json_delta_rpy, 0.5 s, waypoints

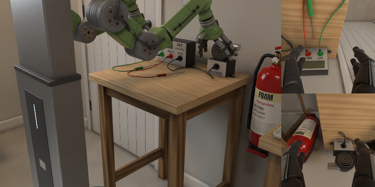R 537 -249 141, 47 -5 -88, 0 100 -6, 126, tips 18 -74 147, 18 74 147, -18 74 147, -18 -74 147. L 546 221 133, 41 4 -91, 1 100 5, 126, tips 18 71 147, 18 -72 147, -18 -72 147, -18 72 147. Base. Camera -568 -978 454, 63 69 -36, 74 -68 -1

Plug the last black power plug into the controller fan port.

{"right": {"position": {"x": 1.0, "y": -0.4, "z": -0.7}, "thumb": {"thumb_x": 0.0, "thumb_y": 0.1, "thumb_z": 0.0}, "index": {"index_x": 0.0, "index_y": -0.1, "index_z": 0.1}, "middle": {"middle_x": 0.0, "middle_y": -0.1, "middle_z": 0.1}, "ring": {"ring_x": 0.0, "ring_y": 0.6, "ring_z": 0.2}}, "left": {"position": {"x": -8.1, "y": 24.4, "z": 8.1}, "rotation": {"roll": 0.8, "pitch": -3.4, "yaw": 0.3}, "thumb": {"thumb_x": 0.1, "thumb_y": 2.5, "thumb_z": 0.3}, "index": {"index_x": 0.0, "index_y": -2.7, "index_z": 0.3}, "middle": {"middle_x": 0.0, "middle_y": -2.7, "middle_z": 0.3}, "ring": {"ring_x": 0.0, "ring_y": 2.6, "ring_z": 0.3}}, "base": {"forward": -0.1, "left": -0.1, "turn_left": 0.0}}
